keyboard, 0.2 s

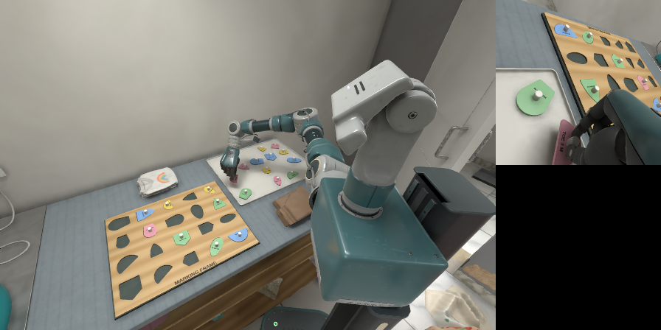R -59 680 823, 0 100 0, -29 1 -96, 1, tips 15 36 125, 16 59 126, 7 44 69, -10 40 61, -21 39 55. Base. Camera 735, 1 60 80, 100 -2 0

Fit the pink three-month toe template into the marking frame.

> a17 r12 s34 e3 x1 middle 0 0 -3 ring 0 1 -2 little -1 1 -2
